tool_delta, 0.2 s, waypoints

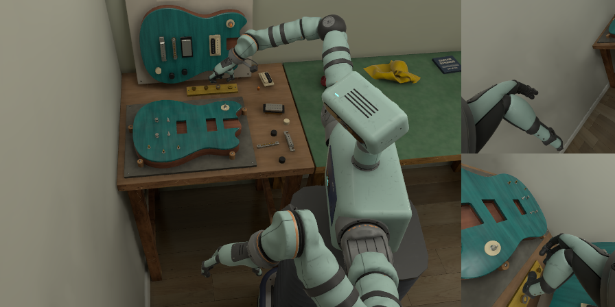R -15 1108 1291, -5 99 15, -97 -1 -24, 23, tips 13 15 91, 13 64 91, 5 36 62. L 20 809 383, 0 100 0, 100 0 -6, 81, tips 13 10 103, 18 -89 104, 3 -90 105. Base. Camera 1223, 1 76 65, 100 -2 0

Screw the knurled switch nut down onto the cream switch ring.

R478499509502497517501i500500500m500500500 L500500500 B500500500
